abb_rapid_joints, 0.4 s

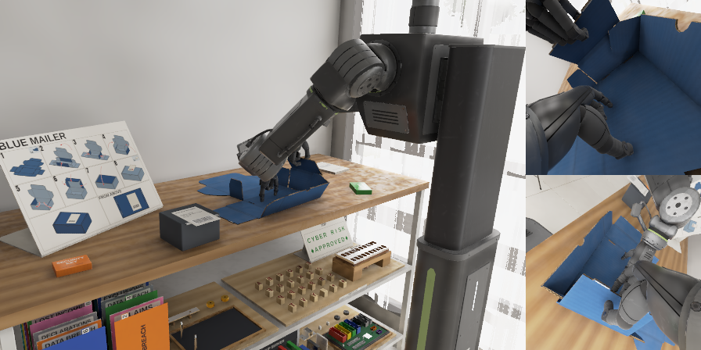R joints 65 30 -81 87 79 -70 -33, 500 -78 115, -2 -33 -94, 5 94 -33, 8, tips 14 23 94, 15 51 92, 5 37 64, -8 34 57, -18 33 50. L joints 38 19 -51 70 67 -57 -47, 529 43 13, 0 0 -100, -28 96 0, 47, tips 12 1 104, 13 -81 105, 5 -37 63, -8 -34 55, -17 -33 50. Torso joints 798. Base. Camera -535 965 487, 74 -62 -27, -64 -77 2
T_ROB_R: MoveAbsJ [65.4,29.8,-80.6,86.9,78.5,-70.4,-32.7], vmax, fine, tool0;
T_ROB_R: g_MoveTo 8.3;
T_ROB_R: Set_thumb [14.0,22.8,93.6];
T_ROB_R: Set_index [15.5,50.7,91.7];
T_ROB_R: Set_middle [5.3,36.7,63.9];
T_ROB_R: Set_ring [-8.5,33.6,57.3];
T_ROB_R: Set_little [-17.8,32.5,50.1];
T_ROB_L: MoveAbsJ [38.2,19.4,-51.3,69.8,66.5,-57.4,-47.2], vmax, fine, tool0;
T_ROB_L: g_MoveTo 47.0;
T_ROB_L: Set_thumb [12.4,0.7,103.7];
T_ROB_L: Set_index [12.5,-81.1,104.7];
T_ROB_L: Set_middle [5.0,-36.7,62.6];
T_ROB_L: Set_ring [-8.3,-33.7,55.3];
T_ROB_L: Set_little [-17.5,-32.5,50.1];
Set_torso [797.7];
Set_base [0.0,0.0,0.0];

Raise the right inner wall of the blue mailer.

T_ROB_R: MoveAbsJ [63.9,35.1,-76.5,89.5,82.3,-67.0,-33.5], vmax, fine, tool0;
T_ROB_R: g_MoveTo 7.0;
T_ROB_R: Set_thumb [15.6,24.0,90.1];
T_ROB_R: Set_index [14.3,58.2,92.0];
T_ROB_R: Set_middle [4.7,35.1,66.7];
T_ROB_R: Set_ring [-8.4,33.6,57.5];
T_ROB_R: Set_little [-17.5,32.5,50.3];
T_ROB_L: MoveAbsJ [37.6,18.7,-51.2,67.4,67.4,-56.1,-49.6], vmax, fine, tool0;
T_ROB_L: g_MoveTo 32.4;
T_ROB_L: Set_thumb [12.3,-8.9,103.7];
T_ROB_L: Set_index [14.3,-69.7,105.9];
T_ROB_L: Set_middle [5.3,-36.7,62.5];
T_ROB_L: Set_ring [-8.5,-34.1,55.7];
T_ROB_L: Set_little [-18.0,-32.6,50.2];
Set_torso [796.7];
